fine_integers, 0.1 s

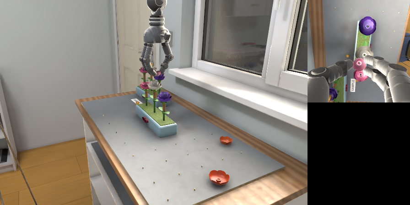R 739 -79 246, 1 0 -100, -100 1 -1, 24, tips 0 -25 176, 15 21 178, -15 22 178. Base. Camera 261 -943 469, 44 83 -35, 88 -47 0
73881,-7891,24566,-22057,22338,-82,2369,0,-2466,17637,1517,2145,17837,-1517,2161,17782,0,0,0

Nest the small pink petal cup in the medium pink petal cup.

73377,-2847,23942,-21764,22626,-64,910,0,-2088,17538,1517,1748,17668,-1517,2056,17726,-4,4,0
